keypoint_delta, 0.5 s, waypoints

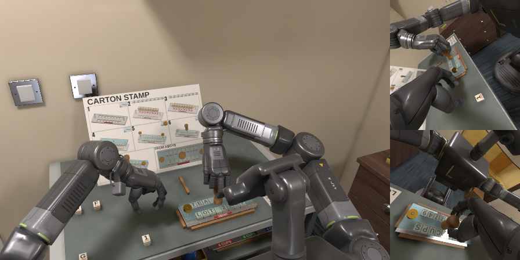R 95 624 695, 0 100 -2, 18 -2 -98, 30, tips 14 24 125, 24 69 125, 6 69 126, -10 40 66, -22 39 59. L -106 613 599, 0 100 0, -89 0 -45, 33, tips 15 -23 124, 24 -71 126, 7 -71 126, -10 -41 65, -21 -39 59. Base. Camera 723, 2 52 85, 100 -4 0

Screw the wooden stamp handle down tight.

R502501500528499474465499527t504525492i498489497m500488495r500500495l500500497 L500500500505500503497500499t500500500i500500500m500500500r500500500l500500500 B500500500
